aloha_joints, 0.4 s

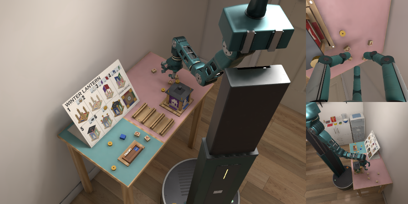R joints -21 19 79 11 -111 15, 494 185 152, 41 18 -89, 90 6 43, 40, tips 0 -28 153, 24 14 152, -25 14 152. Torso joints 840. Base. Camera -797 431 1469, 62 -7 -78, -10 -99 1
[-0.368, 0.340, 1.383, 0.200, -1.933, 0.267, 0.27, 0.000, -0.028, 0.153, 0.024, 0.014, 0.152, -0.025, 0.014, 0.152, 0.840, 0.000, 0.000, 0.000]

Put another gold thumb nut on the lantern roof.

[-0.523, 0.413, 1.213, -0.295, -1.901, -0.406, 0.27, 0.000, -0.028, 0.153, 0.024, 0.014, 0.152, -0.025, 0.014, 0.152, 0.840, 0.000, 0.000, 0.000]
